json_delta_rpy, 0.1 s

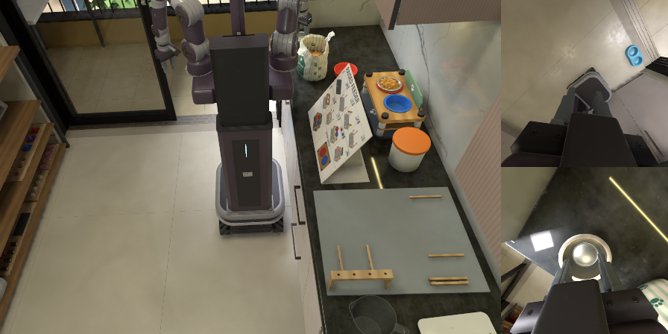R 506 -331 63, 10 -8 -99, -64 -77 0, 50. L 242 366 63, 0 0 -100, 64 -77 0, 36. Base. Camera -1427 -30 1260, 64 1 -77, -3 -100 -4

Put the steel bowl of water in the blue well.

{"right": {"position": {"x": 0.2, "y": -0.3, "z": -6.5}}}
